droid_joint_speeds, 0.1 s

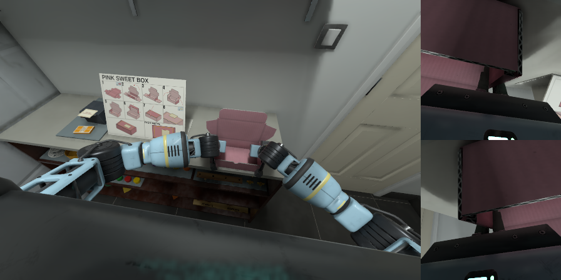R joints 51 27 -57 97 11 -72 58, 567 -149 870, 68 -1 -74, 2 100 0, 9. L joints 71 20 -84 90 19 -72 78, 568 61 873, 67 -1 -74, 1 100 0, 9. Torso joints 496. Base. Head 9 49. Camera 119 12 1418, 65 10 -75, 15 -99 0

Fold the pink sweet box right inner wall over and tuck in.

[-0.01, 0.02, 0.01, 0.03, 0.00, -0.01, 0.00, 1.00, 0.00, 0.00, 0.00, 0.01, 0.00, 0.00, 0.00, 1.00, 0.000, 0.000, 0.000, 0.00, 0.00, 0.00]
